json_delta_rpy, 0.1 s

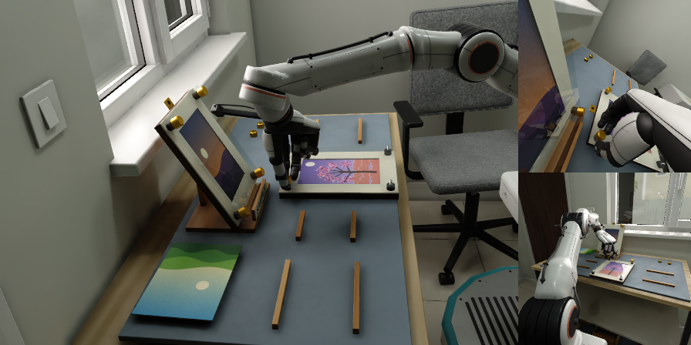R 727 67 67, 0 2 -100, -27 -96 -2, 24, tips 19 43 176, 33 91 177, 9 86 177, -15 61 80, -31 60 72. Base. Camera 647 1109 632, 12 -88 -47, -99 -8 -10

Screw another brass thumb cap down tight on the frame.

{"arm": {"position": {"x": -0.1, "y": -0.1, "z": 0.5}, "rotation": {"roll": -0.1, "pitch": 0.0, "yaw": 2.5}, "grip": 0.19, "index": {"index_x": 0.8, "index_y": 0.9, "index_z": 0.2}}}
